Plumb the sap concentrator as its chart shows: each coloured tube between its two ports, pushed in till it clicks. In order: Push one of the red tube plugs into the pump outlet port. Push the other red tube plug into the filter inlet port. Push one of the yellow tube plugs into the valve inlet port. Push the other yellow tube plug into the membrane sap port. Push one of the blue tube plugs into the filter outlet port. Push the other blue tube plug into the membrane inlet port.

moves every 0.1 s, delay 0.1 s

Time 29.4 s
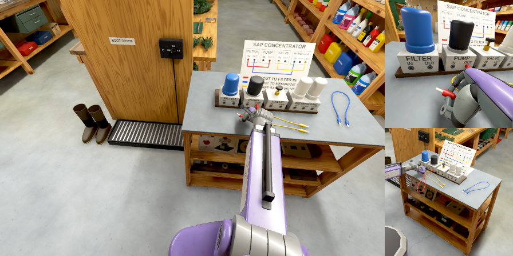C549 R570674419461587531562500579000t518535605i519559604m507532571r492528566l483531557e568630356

R490498500499511499500t501510494l501500500
R486497501499516499500r500501498
R481496501499521499500t501511494i502489494
R479496502498523498500t501513493i503487492
R478496502498524498500t501515492i503486491r499500498
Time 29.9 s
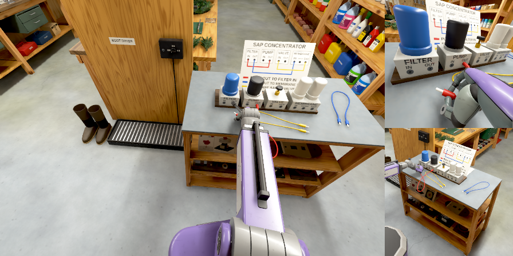C549 R563673420471588538580501560000t517535604i519559604m507532570r492529565l484531557e554628357

R479496502498524498500t502516490i504484489
R480496502498524499500t503518488i504483488
R480496502498523499500t503520487i504482486
R479496502497523499500
R479496502497524499500
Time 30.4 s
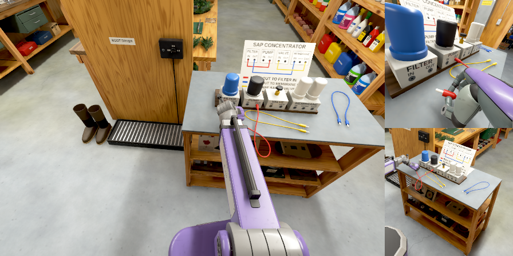C549 R554671421489590543597501524000t516536604i519558604m507532570r492528564l483531557e534626365

R480497504497524499500t504519487
R482499505497522500500
R485501508497517500500
R490503510498512500500
R496503510
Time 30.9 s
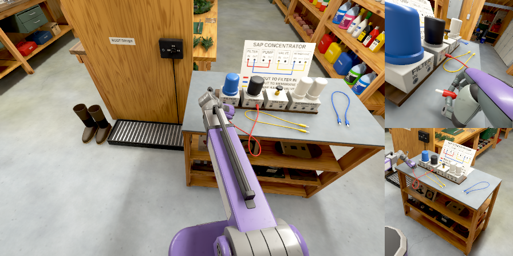C549 R546671424504591541600500492000t516536604i519559604m507532570r492528564l483531557e521625378

R499503508499502501500t504515491i503485490m500500499l500501500
R500502504t503511494i502489494r500500497l500500499
Rt503509495i502491495r500500498
R501500500500500500500l501500500
Rt502509495i498490494l501500501
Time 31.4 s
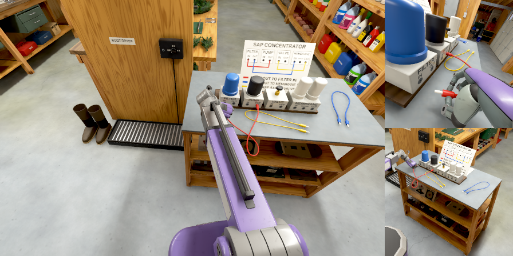C549 R546672427504592540599500490000t517536604i522559605m507532569r492528563l483531555e520626381

hold
hold
hold
hold
R501499499
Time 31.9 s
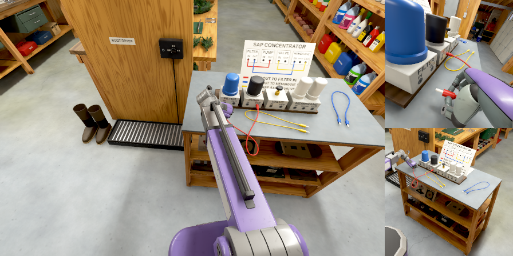C549 R546672427504591540599500490000t517535604i519559605m507532569r492528563l483531556e520626381

hold
hold
hold
hold
hold
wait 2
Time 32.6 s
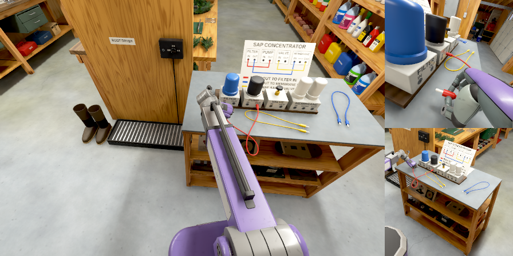C549 R546672427504592540599500490000t517535604i519559605m507532569r492528563l483531556e520626381

hold
hold
hold
hold
hold
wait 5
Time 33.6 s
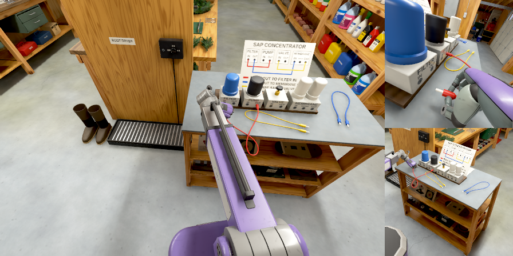C549 R546672427504592540599500490000t517535604i519559605m507532569r492528563l483531556e520626381

hold
R502499503
R502499509
R503499516
R504500520
R504500519
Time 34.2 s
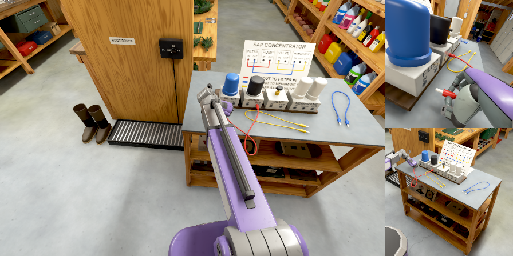C549 R547672432504592540599500490000t517535604i519559605m507532569r492528563l483531556e521626387

R504500514
R503499509
R502499507
R501499506
R501499506
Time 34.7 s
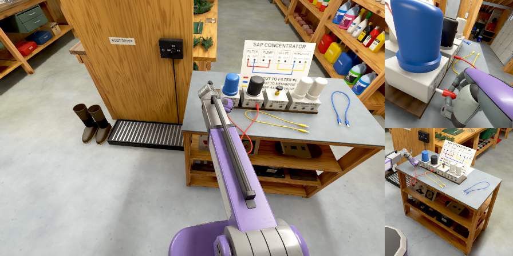C549 R548673438504592540599500490000t517535604i519559605m507532569r492528563l483531556e521626392

R501498505
R500498504
R499498503t501511494i502488492
R499498503
Rt502513493i503486491
